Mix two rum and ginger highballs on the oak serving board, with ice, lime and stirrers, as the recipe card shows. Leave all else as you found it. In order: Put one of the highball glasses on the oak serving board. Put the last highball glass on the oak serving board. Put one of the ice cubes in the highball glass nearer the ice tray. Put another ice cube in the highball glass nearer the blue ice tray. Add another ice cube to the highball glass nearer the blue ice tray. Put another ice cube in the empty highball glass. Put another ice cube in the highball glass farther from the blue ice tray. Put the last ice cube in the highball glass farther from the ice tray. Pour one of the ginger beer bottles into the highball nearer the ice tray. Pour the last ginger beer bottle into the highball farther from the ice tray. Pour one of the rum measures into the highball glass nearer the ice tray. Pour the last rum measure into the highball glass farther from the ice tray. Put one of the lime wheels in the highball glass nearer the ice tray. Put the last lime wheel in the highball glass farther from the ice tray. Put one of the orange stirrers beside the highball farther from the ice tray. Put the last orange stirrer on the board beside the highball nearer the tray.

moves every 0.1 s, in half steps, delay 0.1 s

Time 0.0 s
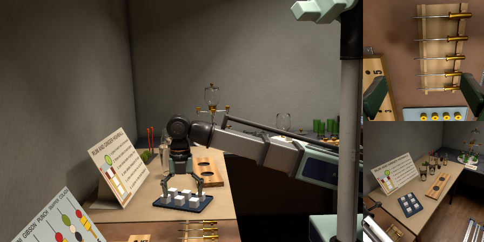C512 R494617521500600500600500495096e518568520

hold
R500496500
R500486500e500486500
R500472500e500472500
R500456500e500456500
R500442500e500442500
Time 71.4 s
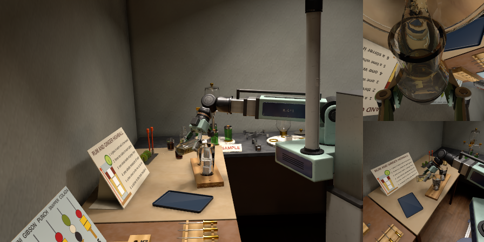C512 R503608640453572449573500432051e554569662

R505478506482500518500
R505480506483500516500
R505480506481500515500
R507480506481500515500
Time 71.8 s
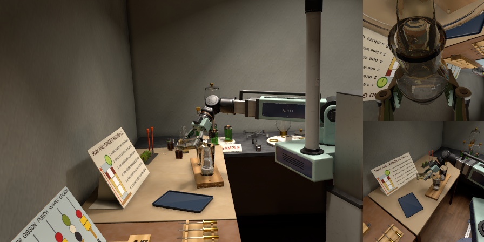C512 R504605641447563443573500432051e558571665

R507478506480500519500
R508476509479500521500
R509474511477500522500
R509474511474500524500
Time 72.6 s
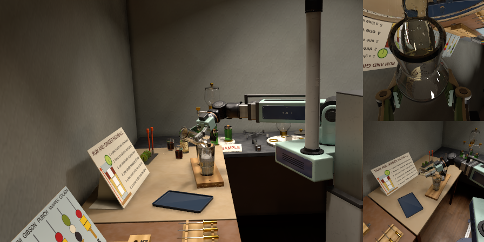C512 R506598644436534431573500432051e565578672

hold
hold
hold
R500502500501500498500
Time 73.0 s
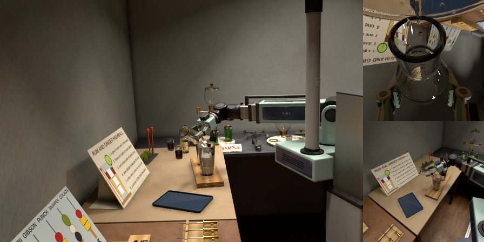C512 R506598644436532431573500432051e566579672

R497506497506500493500
R495512494512500489500
R493520490522500481500
R489528488528500475500
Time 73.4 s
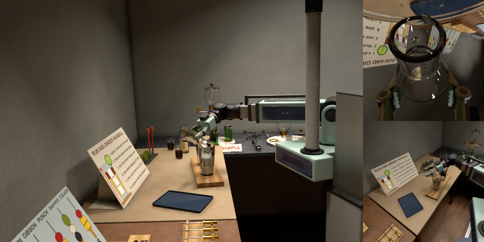C512 R506599643437537432573500432051e564577671

R489532488534500468500
R489536488537500467500
R490534491534500468500
R488530492531500474500
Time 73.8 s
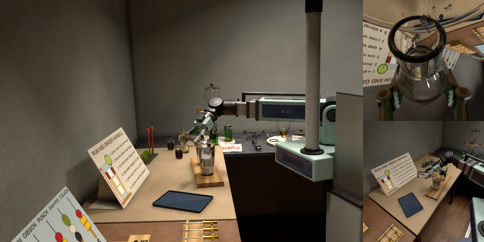C512 R504605641445559441574500432051e558571665

R468518503526498481500
R447510516525496486500
R432506540529492488500
R427506564535486487500
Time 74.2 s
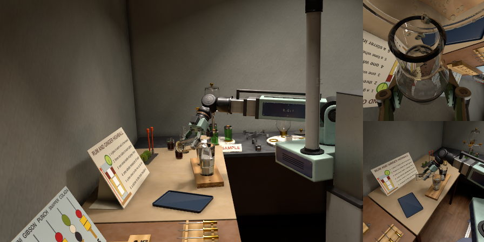C512 R497608643454575451575503434051e547567663

R430508582541484487500
R436510592544482486500
R443512596546482484500
R450512600546482484500
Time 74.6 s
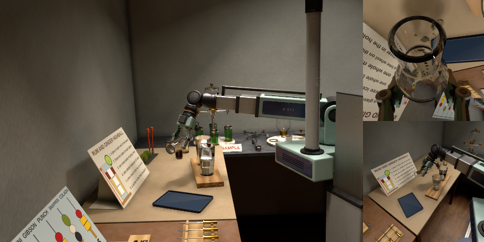C512 R487610656465587466581511443051e531563668

R453512603546482484500
R457514604546482486500
R458514607548482487500
R462514608548482485500
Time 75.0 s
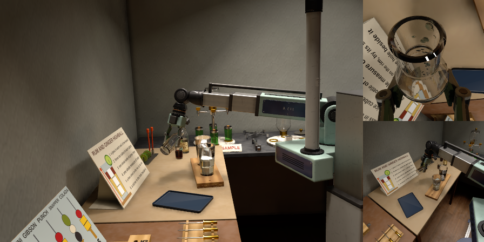C512 R479612673475596487588517455051e518560673

R466514609548482485500
R469514607546482484500
R472516609546480484500
R474516609546480484500
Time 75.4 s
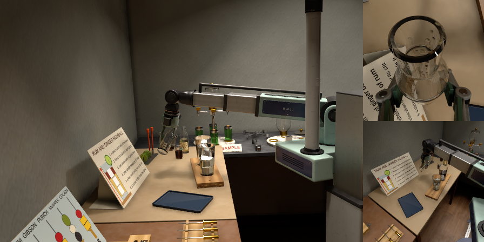C512 R474615691483598510593519470051e507561677

R476516610546480486500
R478516610546482486500
R480516611548482487500
R482518611548482485500
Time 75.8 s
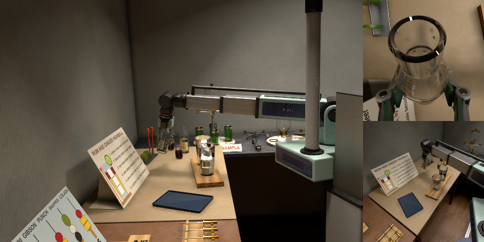C512 R471617706488595530597518483051e501566682

R486518613548482485500
R488520611546482484500
R490520612546480484500
R492522612546480486500
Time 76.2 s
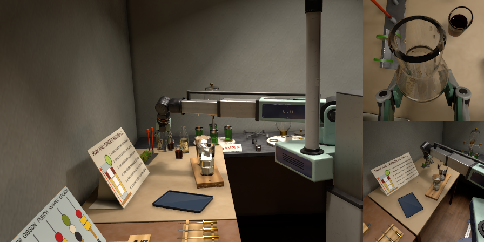C512 R468621726492583555599511498051e496574687

R493524615546480486500
R497526618546482486500
R501534625536486490500
R504544628525490493500
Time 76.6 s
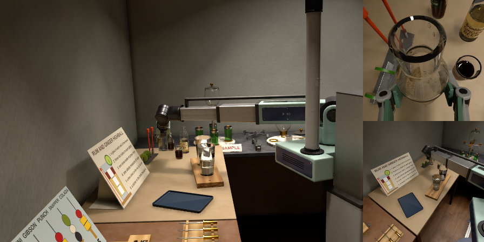C512 R467624743492570571600503509051e496585695

R508556615
R508566594
R508562559
R504554528500500500527
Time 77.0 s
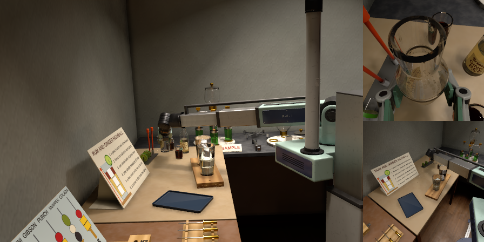C512 R468633761491564576599500512051e496595707

R504536509
hold
hold
R500504500
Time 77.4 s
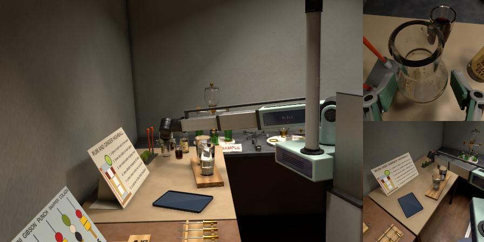C512 R469639763491564576599500512078e496599709

hold
hold
hold
R503488484
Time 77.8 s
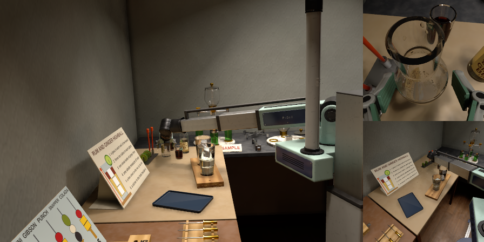C512 R469639763491564576599500512078e496599709

R504472466
R508452444500494500500
R514438431500486500500
R522434431500474500500
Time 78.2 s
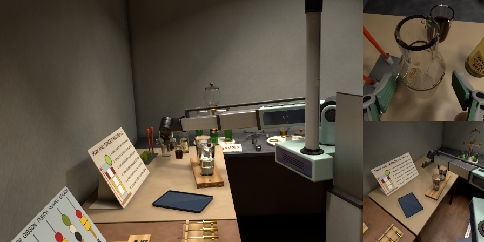C512 R470634757490564576599500514078e499594702

R534438441500462500500
R549448462500456500500
R561456483500452500500
R570466502500452500500
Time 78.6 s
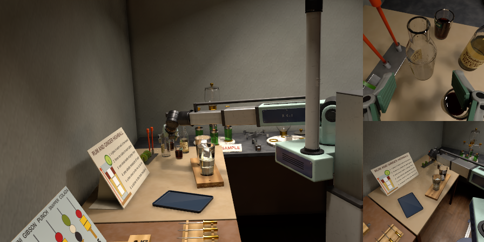C512 R477624748473565571593500536078e515586697

R574478518502450501500
R576486531499450502500
R575492536499450502500
R573498542500450500500
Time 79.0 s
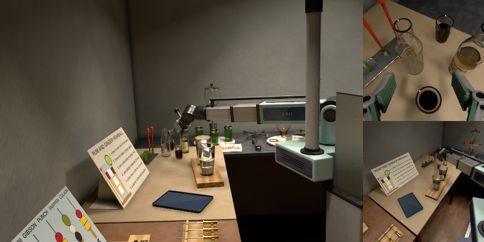C512 R487621751456565562582500558078e536583704

R570502546502452501500
R568506551502452501500
R566510553502452501500
R561512553502452501500
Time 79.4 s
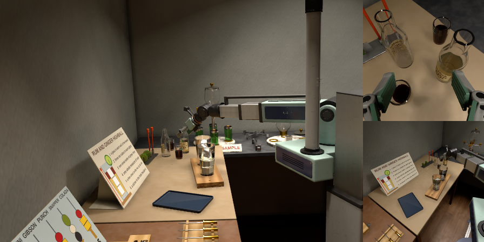C512 R498622759441565548564500577078e553584717

R558516552500454500500
R546518549499462502500
R533518543499472502500
R518514530502482501500
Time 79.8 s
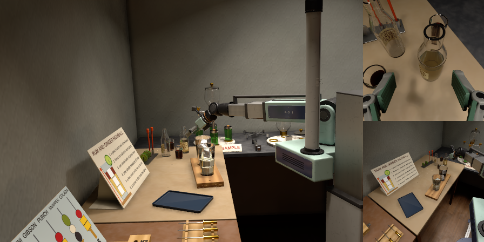C512 R507625767431565533544500590078e564586731

hold
hold
hold
hold
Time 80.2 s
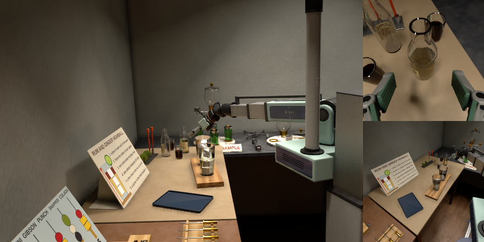C512 R509626770429564530539500592078e565587734

hold
hold
hold
hold
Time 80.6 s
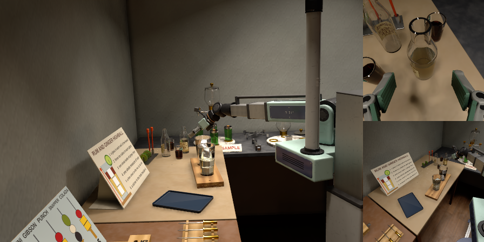C512 R509626770429564530539500592078e565587734

R486514504
R469528512
R446550522
R431562528
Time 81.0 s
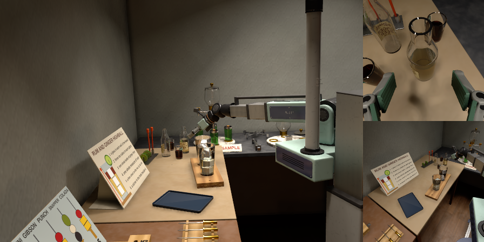C512 R506628771429564530539500592078e562590736

R432562526
R443550523
R464532515
hold
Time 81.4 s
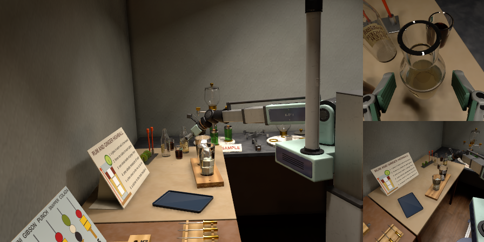C512 R496638775429564530539500592078e552598740

hold
R500502500500500500460
R500500500
hold
